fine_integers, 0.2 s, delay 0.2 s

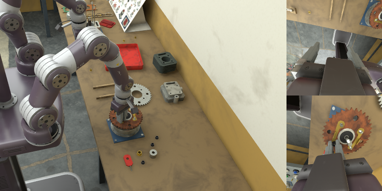R 398 -72 112, 0 0 -100, 88 47 0, 12. L 279 221 307, 1 0 -100, 0 -100 0, 94. Base. Camera 87 -997 1199, 29 66 -69, 94 -32 9
39763,-7234,11248,-16084,-26922,-32,1204,27943,22058,30666,-31388,14,-89,9400,0,0,0

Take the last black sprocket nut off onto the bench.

39799,-7387,11541,-10773,-29465,-12,4,27924,22022,30673,-31381,14,-99,9400,-1,3,0
